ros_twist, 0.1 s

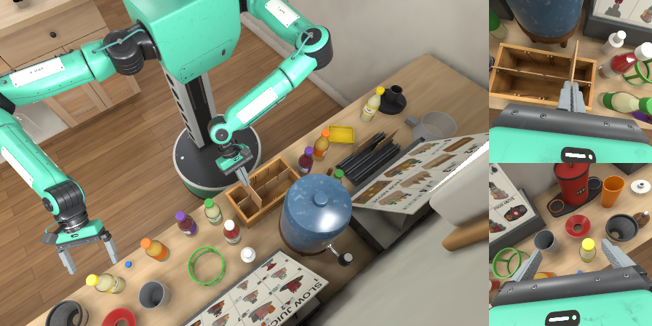R 520 -668 246, 64 -28 -71, -42 -90 -3, 110. L 561 -161 173, 57 -1 -82, -3 -100 0, 2. Camera 910 -379 1055, -41 26 -88, 61 79 -5

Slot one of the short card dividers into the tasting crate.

right_twist: {linear: {x: 0.000, y: 0.000, z: 0.000}, angular: {x: 0.00, y: 0.00, z: 0.00}}
right_gripper: {position: 0.110}
left_twist: {linear: {x: -0.016, y: 0.008, z: -0.081}, angular: {x: -0.02, y: -0.12, z: 0.00}}
left_gripper: {position: 0.000}
